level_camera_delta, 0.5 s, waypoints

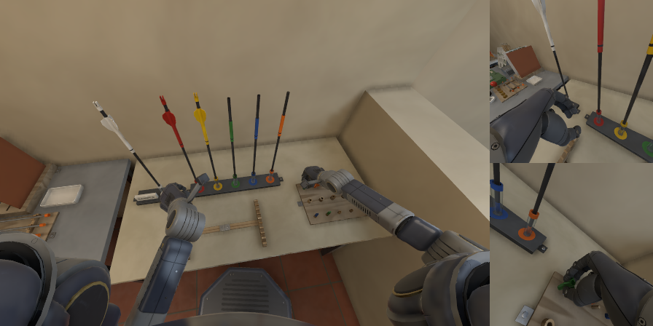R 281 734 420, 0 100 0, -15 0 99, 6, tips 15 33 125, 24 55 126, 7 54 127, -10 40 66, -21 39 59. L -201 572 288, 12 89 45, 88 11 -46, 22, tips 16 -28 125, 24 -66 125, 7 -65 126, -10 -40 66, -21 -39 60. Base. Camera 789, 0 81 59, 100 0 0

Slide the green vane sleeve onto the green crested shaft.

R500499500499498500494t500510497i498496498m499495497r500500497l500500497 L500500500499500499501t500500500i500499500m499499500r500500500l501500499 B500500500
